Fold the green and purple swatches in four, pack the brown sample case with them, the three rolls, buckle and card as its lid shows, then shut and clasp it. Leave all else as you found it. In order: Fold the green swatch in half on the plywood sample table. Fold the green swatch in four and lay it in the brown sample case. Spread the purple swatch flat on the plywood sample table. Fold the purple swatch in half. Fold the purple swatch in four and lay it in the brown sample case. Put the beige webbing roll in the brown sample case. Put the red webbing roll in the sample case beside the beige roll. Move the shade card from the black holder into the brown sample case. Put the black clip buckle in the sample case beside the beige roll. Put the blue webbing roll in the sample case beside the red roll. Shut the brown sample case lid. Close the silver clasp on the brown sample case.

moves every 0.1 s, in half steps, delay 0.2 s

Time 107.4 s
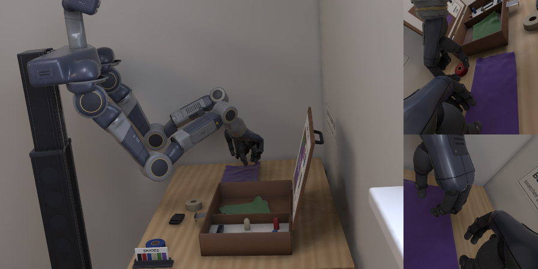C515 R532649713500600500572500569027t515526624i524568625m506568625r490540566l479539560e452628660 L518649738502600501464499593027t515474625i521433625m504433625r487432621l473430609e442631765

R499492534500458498500 L470492479498534504500
R501492536500454498500 L475492482498528502500
R501492538500452500500 L479492484500526502500
R501492540502450500500 L481492484500524502500
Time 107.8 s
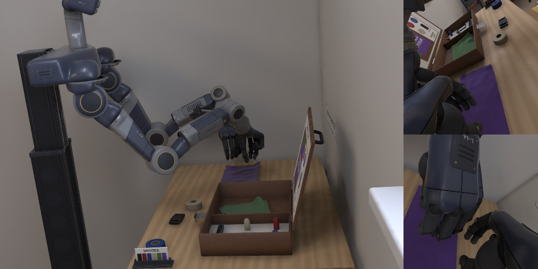C515 R532648719501600500552500585027t515526624i524568625m506568625r490540566l479539560e456624661 L512648734501600500488500599027t515474625i521433625m504433625r487432621l473430609e444630765

R499492530502462500500 L485492487500518502500
R499494514500482500500 L490496495500510500500
R498498502
hold
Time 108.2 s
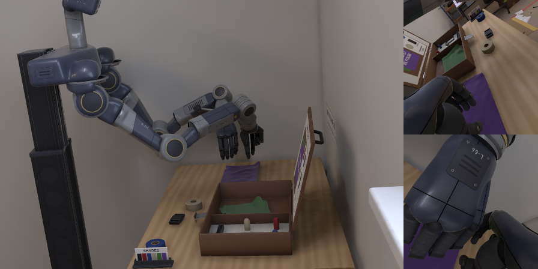C515 R533647727500600500524500597027t515526624i524568625m506568625r490540566l479539560e464616665 L509647731500600500503500600027t515474625i521433625m504433625r487432621l473430609e446629765

L498498498
hold
hold
L498498498
hold
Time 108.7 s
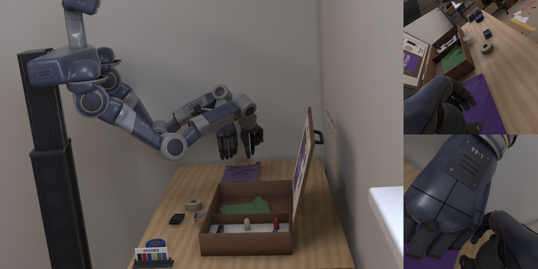C515 R533647727500600500524500597027t515526624i524568625m506568625r490540566l479539560e464615665 L509647731500600500504500600027t515474625i521433625m504433625r487432621l473430609e446629765

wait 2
R500534498t500491500i500509500m500509500 L500534498500498500500t500505499i500495500m500495500r500495500l500495500
R502570498t500489500i500511500m500511500 L500570498
R500580498i500509500m500509500 L500580500t500504500
R500568500 L500570500
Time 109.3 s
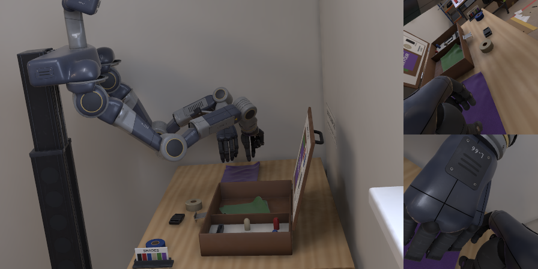C515 R533654726500600500524500597040t515520624i524575625m506575625r490540566l479539560e463617665 L509654730500600500503500600033t515477624i521429625m504429625r487429621l473426609e443630764

R498556500 L498556500
R498542500 L498544500
R498528500 L498530500
R498518498 L498518498500500500500
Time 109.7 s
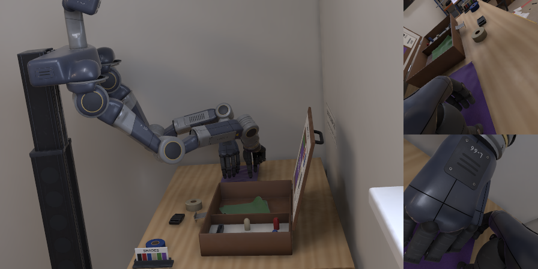C515 R534666727500600500524500597048t515515624i524578625m507578625r490540566l479539560e462618666 L509666731500600500503500600036t515479625i521428625m504428625r487427621l473425609e441632764

R496508498500498500500 L498508498
hold
R498504498500500500500 Lt500499500i500500501
hold
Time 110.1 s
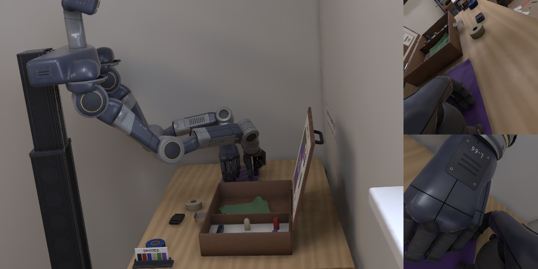C515 R533669727500600500523500597048t515515624i524578625m506578625r490540566l479539560e462618666 L509669731500600500503500600036t515479625i521428625m504428625r487427621l473425609e440632764

Rt500505500i500496500m500496500 Lt500494500i500502501m500503501r500504500l500505500
Rt500506500i500495500 Li500505500m500504500r500505500
Rm500496500 Lt500494500i500506500m500505500r500505500l500505500
Ri500495500m500496500 Lt500495500i500507500m500505500r500505500l500505500
Rt500504500i500495500m500496500 Lt500495500i500506500m500505500r500505500l500505500
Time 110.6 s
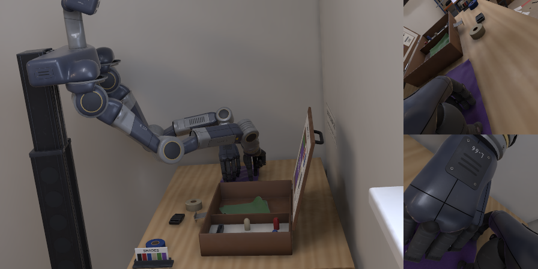C515 R534669727500600500523500597042t515518624i524575625m506575625r490540566l479539560e462618666 L509669730500600500503500600030t515475625i521431626m504431625r487431621l473430609e440632764

Ri500495500m500496500 Lt500494500i500507500m500505500r500505500l500505500
Rt500504500i500495500m500496500 Lt500494500i500507500m500505500r500505500l500505500
Rt500504500i500495500m500496500 Lt500494500i500507500m500505500r500505500l500504500
Rt500504500i500495500m500496500 Lt500494499i500508499m500505500r500505500l500504500
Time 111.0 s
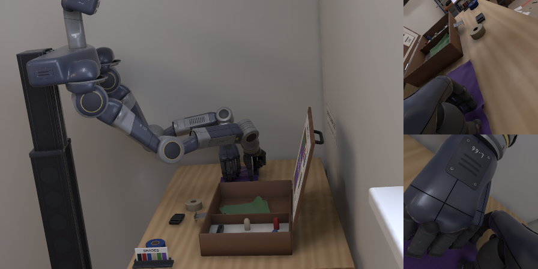C515 R534669727500600500523500597035t515520624i524570625m506571625r490540566l479539560e462618666 L509669730500600499503501600018t515470625i521437626m504437625r487437622l472435609e440632764

Rt500504500i500495500m500496500 Lt500494500i500508499m500505500r500505500l500504500
Rt500505500i500495500m500496500 Lt500494500i500508499m500505500r500505500l500504500
Ri500495500m500496500 Li500504500m500505500r500505500l500504500
Rt499505500i500495500m500496500 Lt500492499i500501499m500506499r500505500l500505500
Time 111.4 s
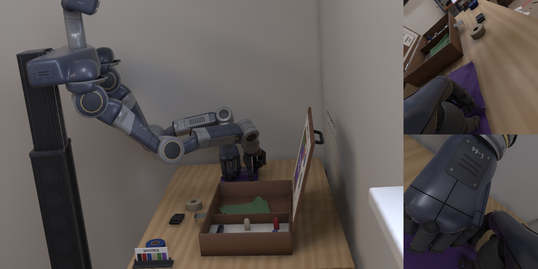C515 R534669727500600500523500597027t516523624i524565625m506566625r490540566l479539560e462618666 L509669730500600499503501600006t515465625i521445626m504443626r487443622l472441609e440632764

Rt499505500i500494500m500496500 Lt500496499m500506499r500505500l500505500
Rt499505500i500494500m500496500 Lm500506499r500506500l500505500
Rt499505500i499494500m500496501 Lt501494498i500503499m500501499l500505500
Rt499506500i499493500m500496501 Lt501486496i500507498m501502498
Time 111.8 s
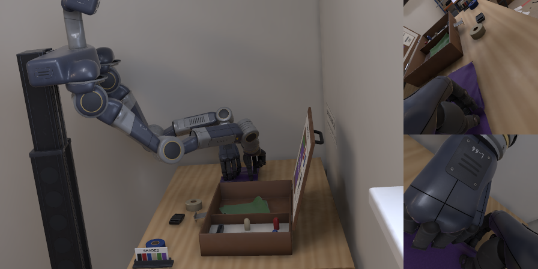C515 R534669727500600500523500597017t516528625i524559626m506561625r490540566l479539560e462618666 L509669730500600500503500600003t514463626i521445626m504447626r487449622l472447609e440632764

Rt499506500i499493499m500495500 Lt502479493i499510497m501504498
Rt499507499i500492498m500494499 Lt503475490i499512495m501506497
Rt499507499i500493498m500494499
Rt499502500m500495500
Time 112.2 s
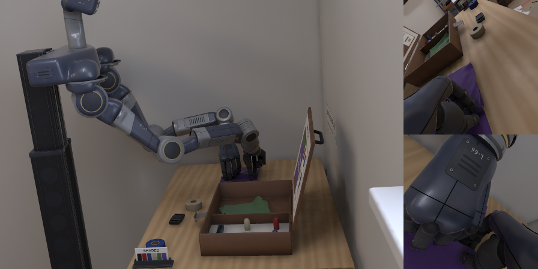C515 R533669727500600500523500597006t516533625i524552626m506554625r490540566l479539560e462618666 L509669731500600500503500600000t514462625i521446626m504447626r487452622l472451609e440632764

R498506498t499501499m500495500
Rt499504499i499497499
Rt500512497i498496499m499496498r500500499l500500499
Rt501520494i497493497m499494496r500500497l501500497
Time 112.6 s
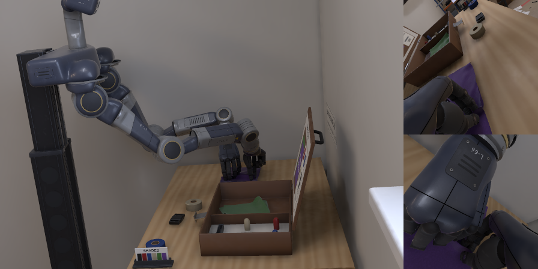C515 R534669727500600500523500597003t516532625i525549625m507550626r490540566l479539560e462618666 L510669731500600500503500600000t514462625i521446626m505447625r487452622l472451609e440632764

Rt501525491i496490496m499491494
Ri496490496r500500497l501501497
Rr500500497l501501497
Ri497490496
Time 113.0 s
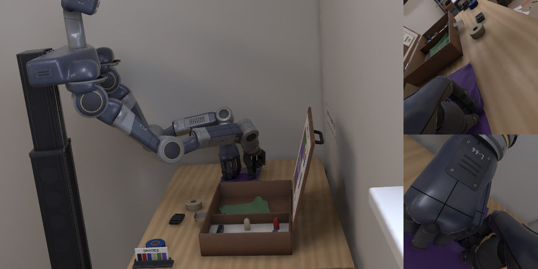C515 R533669727500600500523500597000t516534625i524548625m507549625r490540563l479539557e462618666 L510669731500600500503500600000t514462625i521446626m505447625r487452622l472451609e440632764

Rr500500497l500500498
R498502496l500500498 L496502500
R497480492r500501497l500500498 L496480496500500500500
R497452488500500496500r500501497l500501498 L495454490500500498500
R495428486501500494500 L495428486499498494500
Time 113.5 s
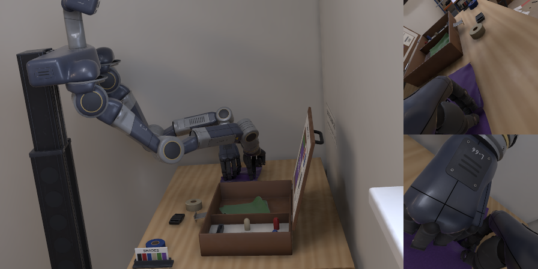C515 R533669727500600500523500597000t516534625i524549625m507549624r490540560l479540554e462618666 L509669731500600500503500600000t514461625i521446626m505447625r487451623l472451609e440632764

R491418485499500494500r500501498l500501499 L493416485499498494500
R493414485499500494500l500501499 L491414485498500496500
R495414486498500496500r500501499 L493414485498502496500
R497414484498500496500r499501499 L495416486499500494500
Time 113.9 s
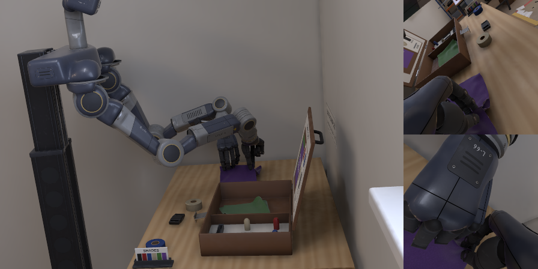C515 R533656724504600500523499597000t516535625i524549625m507548624r490541557l478541552e461620663 L509655728504600499502501600000t514461625i521446625m505447625r487452622l472451609e441632764

R497414484498500496500 L495416486501500494500
R495414486499500494500 L495416486500500496500
R493420485r500501500 L495420486498500496500e535472509
R495452492500500498500 L495452492e521480512
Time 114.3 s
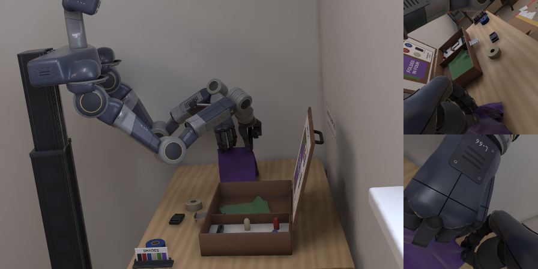C515 R533637721508600499523499597000t516535625i524549625m507548624r490542556l478542551e464617662 L508637725508600499502501600000t514461625i521446625m505447625r487452622l472451609e447628763

R498484498 L496484498e507492507
L498498500500500500500
L500500500
hold
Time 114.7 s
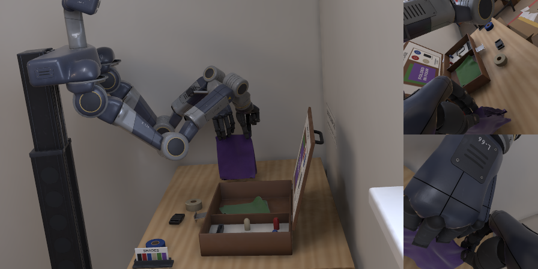C515 R532626719510599499523499597000t516535625i524549625m507548624r490543556l478542551e466614662 L508626723510599498502502600000t514461625i521446625m505447625r487452622l472451609e451624764

hold
L496500500
hold
hold
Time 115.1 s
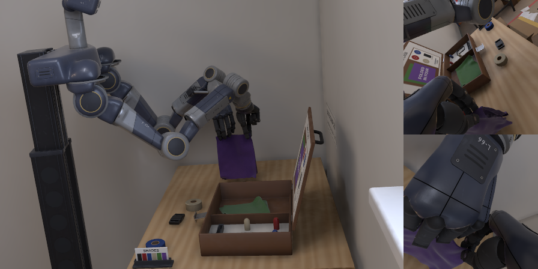C515 R532626719510599499523499597000t516535625i524549625m507548624r490543556l478542551e466614662 L508626723510599498502502600000t514461625i521446625m505447625r487452622l472451609e452624765

hold
hold
hold
hold
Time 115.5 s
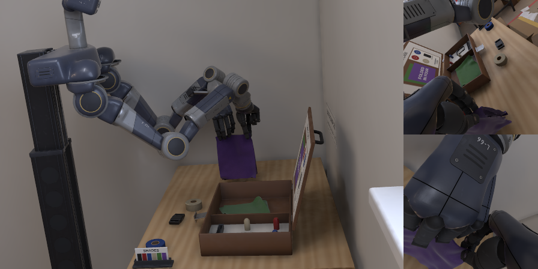C515 R532626719510599499523499597000t516535625i524549625m507548624r490543556l478542551e466614662 L508626723510599498502502600000t514461625i521446625m505447625r487452622l472451609e451624765

hold
hold
hold
hold
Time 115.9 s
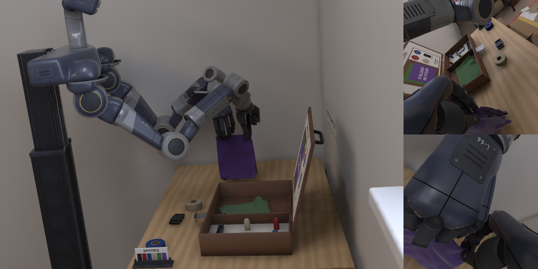C515 R532626719510599499523499597000t516535625i524549625m507548624r490543556l478542551e466614662 L508626723510599498502502600000t514461625i521446625m505447625r487452622l472451609e451624765

hold
R512496459498500496500 L511498461498500496500
R527496418497500492500 L527496420499500492500
R533496398499500490500 L533494400499500490500
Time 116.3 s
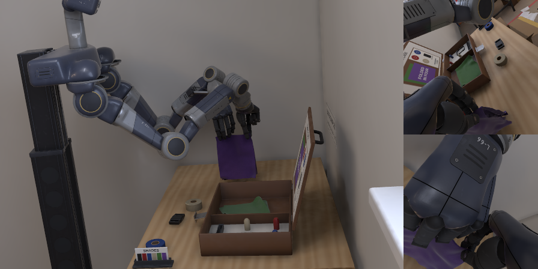C515 R532626719510599499523499597000t516535625i524549625m507548624r490543556l478542551e466614662 L508626723510599498502502600000t514461625i521446625m505447625r487452622l472451609e451624765

R531496398499500490500 L531496398499500490500
R524500404499500490500 L524500404499502490500
R518508409499500492500 L518508409499500490500
R507520414498500496500 L505518412
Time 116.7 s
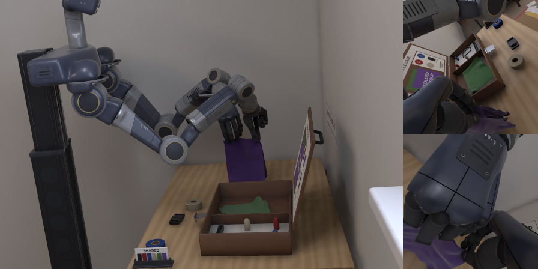C515 R540625697518598497523498597000t516535625i524549625m507548624r490543556l478542551e466615652 L516626702517599497503502600000t514461625i521446625m505447625r487451623l472451609e457620755

R497532417 L495530415498500496500
R489540419 L489538417
R485542420 L485542420
R484542424 L483542422
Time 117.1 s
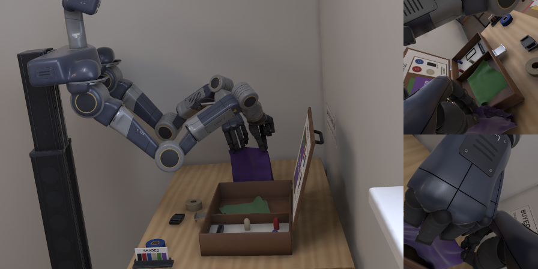C515 R542630681520598497523498597000t516535625i524549625m507548624r490543556l478542551e464618646 L518630685520598497503502600000t514461625i521446625m505447625r487451623l472451609e458619749

R484540426 L482542426
R486540429 L482542426
R486540429 L484540428
R486538431 L484538430
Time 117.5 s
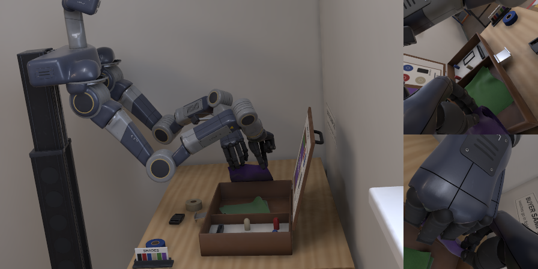C515 R539639663521598497523498597000t516535625i524549625m507548624r490543556l478542551e458623640 L515639668520598497503502600000t514461625i521446625m505447625r487451623l472451609e456619742

R486536435 L486538433
R487536441 L485536439
R489536445 L485534443
R490532449 L486532447
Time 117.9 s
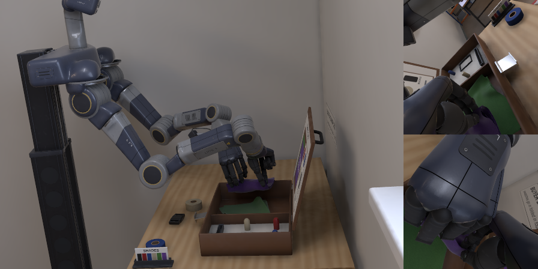C515 R536648648520598497523498597000t516535625i524549625m507548624r490543556l478542551e454625635 L512648653520598497503502600000t514461625i521446625m505447625r487451623l472451609e455618734

R490530453 L488532453
R489528459 L489528459
R491526465498500500500 L491526465
R493524469 L491526469
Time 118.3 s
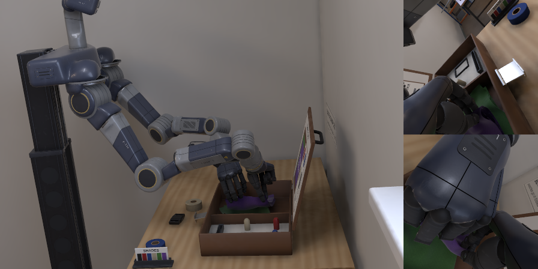C515 R534656636520598497523498597000t516535625i524549625m507548624r490543556l478542551e451626631 L510656641520598497503502600000t514461625i521446625m505447625r487451623l472451609e455615727

R492522473 L492524473
R495514484 L493514483
hold
hold
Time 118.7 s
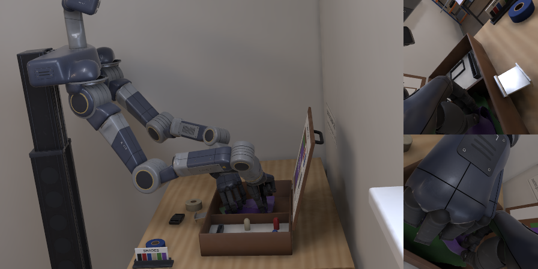C515 R533662629520598497523499597000t516535625i524549625m507548624r490543556l478542551e450626629 L509662633520598497503503600000t514461625i521446625m505447625r487451623l472451609e454611721

hold
hold
hold
R498496504 L496498504
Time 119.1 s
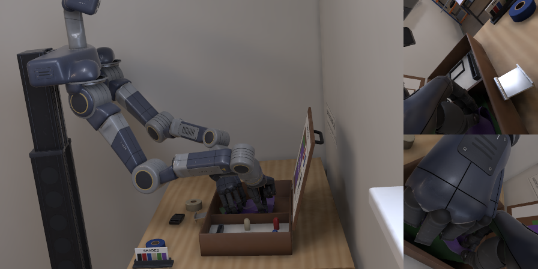C515 R533662628520598496523499597000t516535625i524549625m507548624r490543556l478542551e450626629 L509662632521598496503503600000t514461625i521446625m505447625r487451623l472451609e454611720

hold
hold
L498496504
hold
L498498502
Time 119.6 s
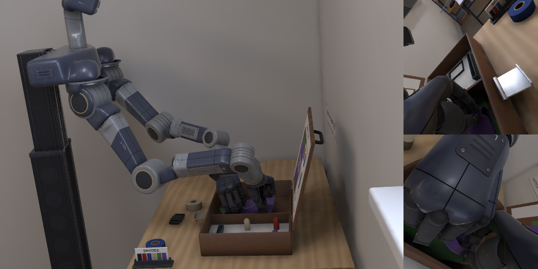C515 R533662628520598496523499597000t516535625i524549625m507548624r490543556l478542551e450626629 L509662633521598496503503600000t514461625i521446625m505447625r487451623l472451609e454611721

hold
Lt503477491m500506497
Rt501517494i498496498m498498498r500499502l500499501 Lt502484494i499507497m500502498r500497499l500496501
Rt500505498i500507501m500508500r500499503l500499503 Lt501498498i500497499m500495499r500491500l499490501
Rt499496499i501514500m500515501r500498508l501497506 Lt501508499i500491500m500490500r500487499l500482501
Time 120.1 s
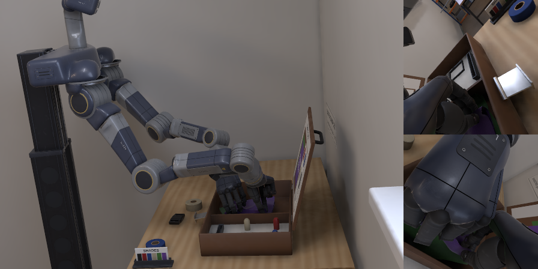C515 R533662628520598496523499597000t516535625i524549625m507549624r490543556l478541551e450626629 L509662633521598496503503600000t514461625i521446625m504446625r487450623l472450609e454611721

Rt500494500i500515501m500515502r500498507l501498507 Lt501511500i500490500m500490500r501490499l500486500
Rt500492500i500514499m499510501 Lr501492499l501493499
Rt500496500i500506499m499503500r500499503 Lt500505500i500497500m500498500l501498499
Rt500499500i500501499r500500502 Lt500501500
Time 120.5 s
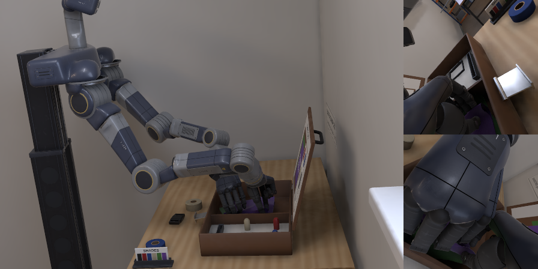C515 R533662628520598496523499597016t515531624i524562626m507563625r490541564l479539558e450626629 L509662633521598497503503600017t515469624i521437625m504437625r487438621l472434610e454611721

R498492502l500500501 L498494504
R498470504i500499500 L497470508
R498446504 L499446512
R498434504 L499434514
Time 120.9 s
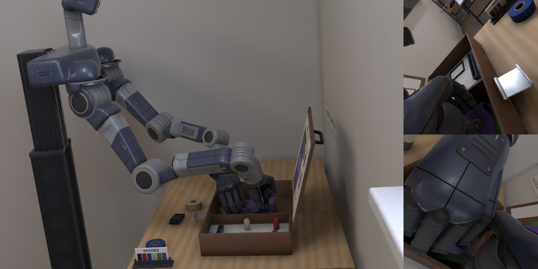C515 R533660628520598496523499597021t515529624i523565625m506565625r490540566l478539560e450626629 L509660633521598496503503600021t515471624i521435625m504436625r488435621l473433609e454612722

R498432500 L498434518
R494432481 L499432530
R487430459 L500430546
R484428446 L499428554
